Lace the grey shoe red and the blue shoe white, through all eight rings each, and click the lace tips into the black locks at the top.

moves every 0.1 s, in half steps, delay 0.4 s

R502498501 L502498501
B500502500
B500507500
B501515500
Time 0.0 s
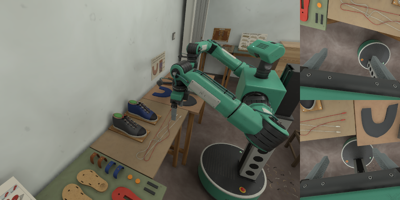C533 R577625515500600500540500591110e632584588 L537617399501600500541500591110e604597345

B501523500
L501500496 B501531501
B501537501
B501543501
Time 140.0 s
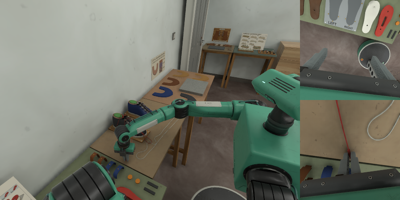C533 R467704397500600500599500486006e549639439 L481617278501600500540500592110e548597225

hold
hold
R504498501498500500510
hold
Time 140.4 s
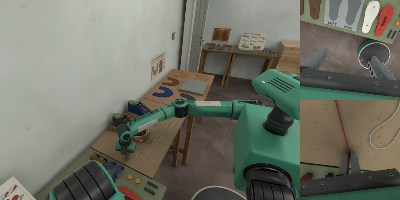C533 R467705400500600500599500486006e550640441 L481617278501600500540500592110e548597225

R502498501
hold
hold
R504494507
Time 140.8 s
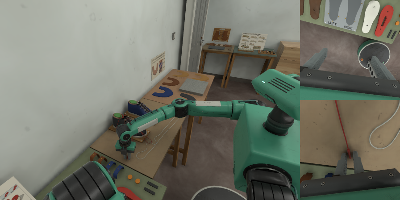C533 R467706400500600499599500486016e550640442 L481617278501600500540500592110e548597225

R506492515
R506494523
R506496525
R505500521
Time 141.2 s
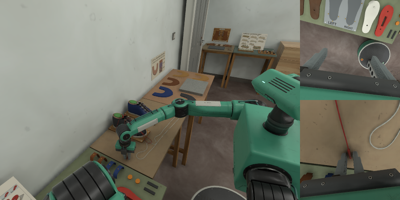C533 R467705400500600499599500486016e550640442 L481617278501600500540500592110e548597225

R504504516
R504504507
hold
hold
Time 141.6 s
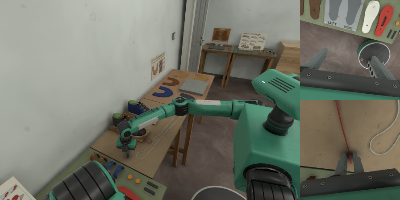C533 R468705405500600499599500486016e551640446 L481617278501600500540500592110e548597225

hold
R502498501500500500484
hold
hold
hold
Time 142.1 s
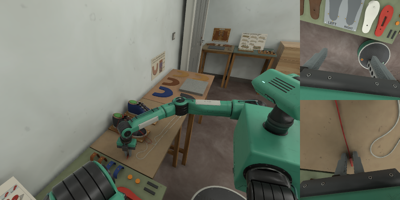C533 R468706406500600499599500486016e551640447 L481617278501600500540500592110e548597225

R503486497
R504466493
R513450478500494502500e495470495
R532442457500486502500e499466504
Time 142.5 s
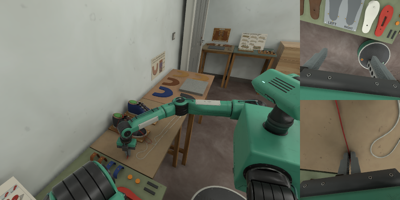C533 R468706406500600499599500486006e551640447 L481617278501600500540500592110e548597225

R552440437500480500500e500464506
R564440424500474498500
R570442418500470498500
R573440414500470500500
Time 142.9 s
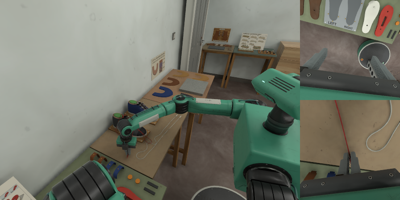C533 R471697400499600500600501491006e551635448 L481617278501600500540500592110e548596225

R574442416500470500500
R573442414500470498500e496466474
R572444416500470498500
R574442416500470500500
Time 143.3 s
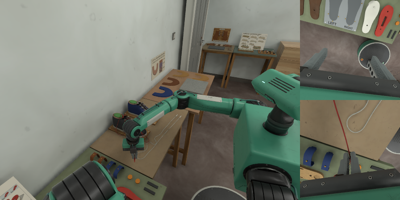C533 R485684383499600500599501511006e552628449 L481617278501600500540500592110e548597225

R573442414500470500500
R573442414500470498500
R574444416500470498500e495468448
R574446416500470500500
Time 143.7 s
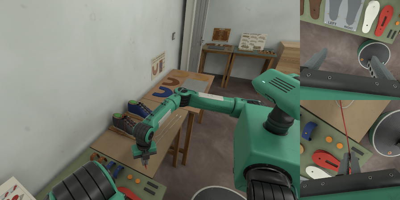C533 R500672365499600500594501534006e551621443 L481617278501600500540500592110e548597225

R560450434500468500500
R541460465502464500500
R509478512502462500500
R474498562504462501500
